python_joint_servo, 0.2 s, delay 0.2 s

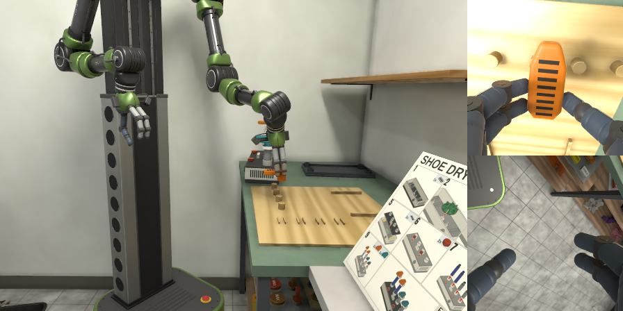R joints -1 -46 139 0 -111 1, 200 -220 238, 37 0 -93, 93 0 37, 60, tips 0 -39 145, 12 38 146, -12 38 146. L joints -19 13 69 -28 -111 -34, 498 146 118, 12 8 -99, -61 79 -1, 29, tips 0 24 145, 12 -23 147, -12 -23 147. Torso joints 838. Base. Camera 1068 -803 396, -62 76 -21, 77 64 1
right.servo_j([-0.012, -0.799, 2.423, 0.005, -1.942, 0.013])
right.gripper.move(0.060)
right.move_thumb(0.000, -0.039, 0.145)
right.move_index(0.012, 0.038, 0.146)
right.move_middle(-0.012, 0.038, 0.146)
left.servo_j([-0.328, 0.236, 1.196, -0.491, -1.937, -0.590])
left.gripper.move(0.029)
left.move_thumb(0.000, 0.024, 0.145)
left.move_index(0.012, -0.023, 0.147)
left.move_middle(-0.012, -0.023, 0.147)
torso.move(0.838)
base.move(0.000, 0.000, 0.000)

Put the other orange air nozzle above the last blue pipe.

right.servo_j([-0.011, -0.798, 2.422, 0.004, -1.942, 0.011])
right.move_thumb(0.000, -0.040, 0.145)
right.move_index(0.012, 0.037, 0.146)
right.move_middle(-0.012, 0.037, 0.146)
left.servo_j([-0.112, 0.007, 1.576, -0.634, -1.863, -0.884])
left.gripper.move(0.014)
left.move_thumb(0.000, 0.008, 0.140)
left.move_index(0.012, -0.009, 0.143)
left.move_middle(-0.012, -0.008, 0.142)
